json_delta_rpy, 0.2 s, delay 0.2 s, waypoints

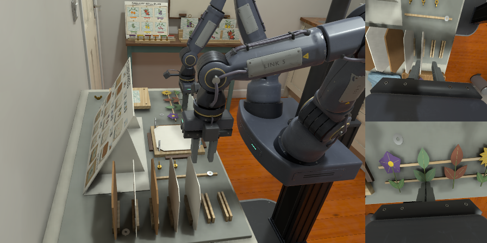R 366 -277 31, 0 0 -100, -2 -100 0, 1. L 452 299 210, 0 1 -100, -100 2 0, 30. Base. Camera 636 825 656, -20 -82 -53, -98 19 7

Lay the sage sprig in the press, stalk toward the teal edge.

{"right": {"position": {"x": 5.3, "y": 33.2, "z": 62.3}, "rotation": {"roll": 0.1, "pitch": 0.0, "yaw": 0.0}, "grip": 0.00}, "left": {"position": {"x": -0.2, "y": -0.1, "z": 0.1}, "rotation": {"roll": -0.2, "pitch": -0.8, "yaw": 0.0}}}
